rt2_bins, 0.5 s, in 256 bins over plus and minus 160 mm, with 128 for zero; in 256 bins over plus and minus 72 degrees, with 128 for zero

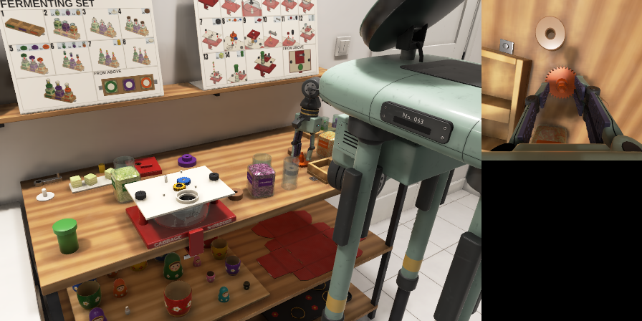R 629 -175 41, -3 10 -99, 96 27 0, 44. Base. Camera -340 696 632, 76 -47 -44, -52 -86 3

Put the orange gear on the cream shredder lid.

0 128 128 125 129 128 128 246 128 128 128
